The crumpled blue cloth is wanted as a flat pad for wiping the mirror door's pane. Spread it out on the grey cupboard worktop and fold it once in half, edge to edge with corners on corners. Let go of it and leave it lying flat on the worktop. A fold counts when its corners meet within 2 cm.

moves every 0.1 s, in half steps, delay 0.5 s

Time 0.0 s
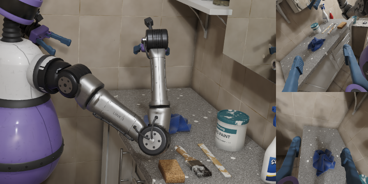C520 R518608660498541591600498503100e523659577 L432620692587537469461515409100e360671736

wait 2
R502502502500500502500
R505506507499502506500
R510510512497504508500e504502513
R514514516496504512500e505504517
R517516521494506515500e506504515
R520522525493508517500e505502517
R521526532491508519500e507504521
R521532536489510521500e508504526
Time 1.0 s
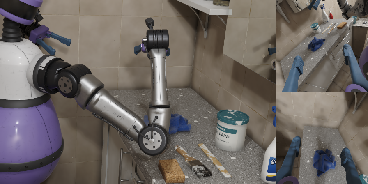C520 R519609662498542591600501502100e523659578 L432620692587537469461515409100e360671736

R520536540488512522500e508504528
R521540544486512522500e510504530
R521544548484514524500e511502534
R519550549482516524500e509502534
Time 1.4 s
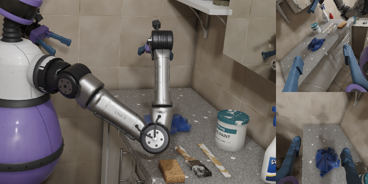C520 R524615668496547588599516496100e525660582 L432620692587537469461515409100e360671736

R516554551480516521500e508500538
R514554553479516519500e510498540
R512558554477518519500e512496540
R510560554477520517500e510494540
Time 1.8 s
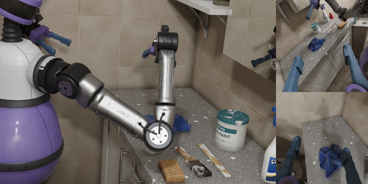C520 R528623677495555583594530485100e527660589 L432620692587538469461515409100e360671736

R508562550476522512500e510492540
R507560546474522508500e510488540
R505560543475524504500e508486540
R508558540477524503500e507486535
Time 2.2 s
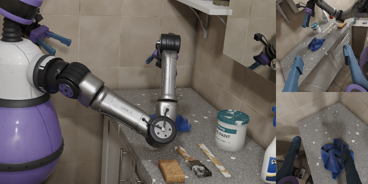C520 R531635689496568573585541468100e529659598 L432620692587538469461515409100e360671736

R509556534478524499500e507484533
R510552528479524495500e507482533
R512546524479524493500e507480531
R513542520481522491500e508478530
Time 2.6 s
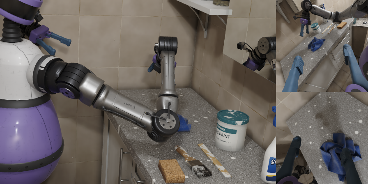C520 R533649700502581559575538446100e531657607 L432620692587537469461515409100e360671736

R516536515483520489500e506478525
R517532511486520488500e505480523
R517526509488520488500e503482521
R517522507490516488500e501486518
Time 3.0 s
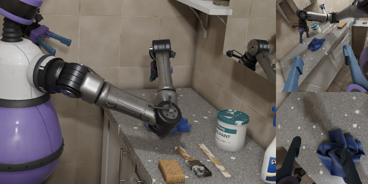C520 R535662707515590541563523426100e532653615 L432620692587537469461515409100e360671736

R518518503492514489500e502486514
R514514500494512489500e502486510
R512508502495510491500e503488509
R510506502497508493500e501492508
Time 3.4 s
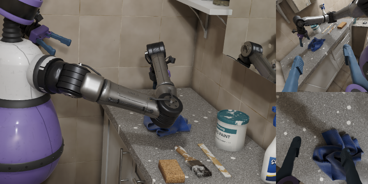C520 R538668709527592529554511416100e533649620 L432620692587537469461515409100e360671736

R506504499497504495500e501494504
R502502498498502498500
R502500500
hold
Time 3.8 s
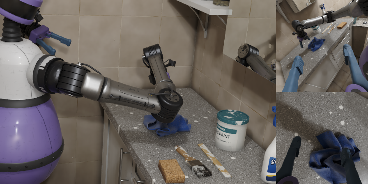C520 R542671710537591521546502411100e534646623 L432620692587537469461515409100e360671736

hold
R507528507500498500471
R514554512500498500460
R516564515500498500460
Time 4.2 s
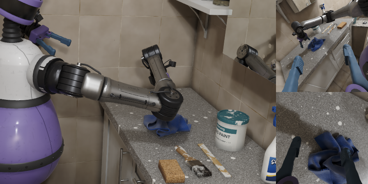C520 R543671710539590519544500410100e534645624 L432620692587537469461515409100e360671736

R512558512502496500460
R509548509502498498464
R505542505
R502538502500500500500
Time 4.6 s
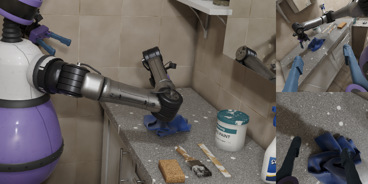C520 R544677711539590519544500410098e533647624 L432620692587537469461515409100e360671736

R500534500
R500518500
hold
R500510500
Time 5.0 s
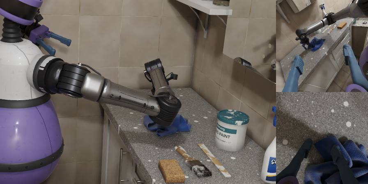C520 R546689713539590520546500411043e532651623 L432620692587537469461515409100e360671736

hold
R500510498500500502485
R500508498
R503508496500500502472
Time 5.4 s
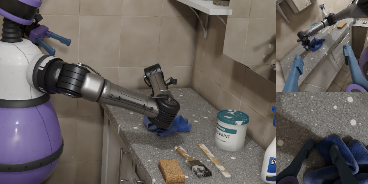C520 R546692713540590520546500411043e532652623 L432620692587537469461515409100e360671736

hold
R503506496502500500493
R503506496502500500493
R501504496500500500495
R501506496
L504504501500500500495
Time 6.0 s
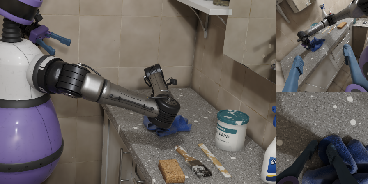C520 R547692713539590520546499411014e532652623 L432620692587537469461515409100e360671736

R503504496 L519518497499498506500
R503500496 L540538492500494510489
R500476498502500500500 L558554489500492514500
R494446501503500496500 L567564488499490518492
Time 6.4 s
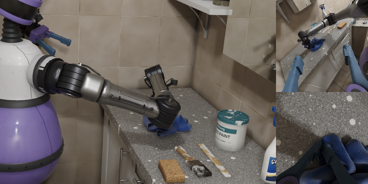C520 R547693712540590520546500411002e532652622 L432620692587537469461515409100e360671736

R486422502503500494500 L569568486501488518500
R482410501503500492500 L571570487501488518492
R476404498503500492500 L571572487499490520500e537510473
R473406494503500492500 L571572487499490520491e539508470
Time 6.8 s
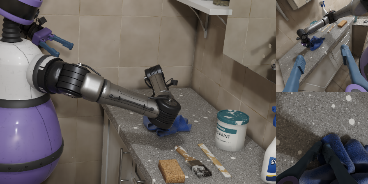C520 R547692712539590520546500411002e532651621 L438626691586542471463513408087e363672734

R469408491503500492500 L571570487501488520500
R468408487503500492500e506460513 L571570485501488518492
R471410477503500492500e510440500 L571572485499488518500
R477412466504502490500e513422482 L571570487499488518493
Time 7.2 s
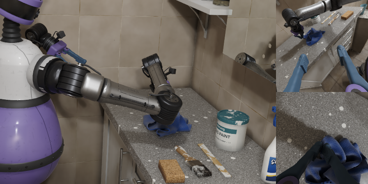C520 R543672712544587523546500411002e534646623 L456643688580556478469507405071e370674730

R485422451503500492500e512426461 L569566486499490518500
R491434442503500494500e508444451 L563562488500490516497e542484480
R496450449503500496500e505464456 L548548491500492512500e532480491
R498464463503500496500e501476468 L533530495501494508500e523478497
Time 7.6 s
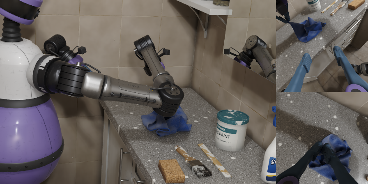C520 R537654709549583526546500411002e535636625 L469657685574566484476504403054e379674724

R499482482e500486484 L516516499e512486502
hold
hold
hold
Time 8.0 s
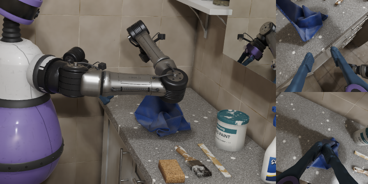C520 R534637698554579528546500411002e537624616 L484671682566575489483500401044e388672719

hold
R500500500
hold
hold
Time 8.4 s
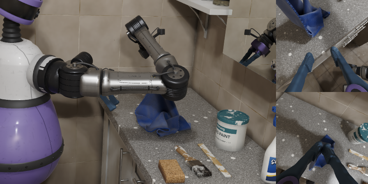C520 R534634695555579529546500411002e537622613 L487674682564576490485500401044e389670720

hold
hold
hold
hold
